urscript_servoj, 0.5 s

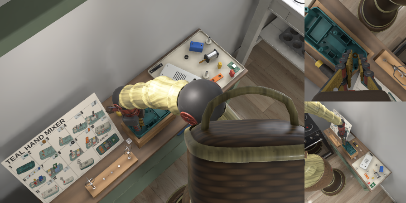R joints -33 10 35 101 -7 40 152, 435 242 136, -4 -12 -99, -92 39 -1, 13. Torso joints 312. Base. Camera -38 339 1439, 39 -13 -91, -33 -94 -1
servoj([-0.5832, 0.1795, 0.6051, 1.7568, -0.1202, 0.7053, 2.6503])
rq_move(230)
set_torso([0.312])
set_base([0.000, 0.000, 0.0000])

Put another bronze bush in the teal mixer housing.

servoj([-0.5843, 0.2045, 0.5694, 1.7792, -0.1202, 0.6951, 2.6526])
rq_move(239)
set_base([0.000, 0.000, 0.0001])
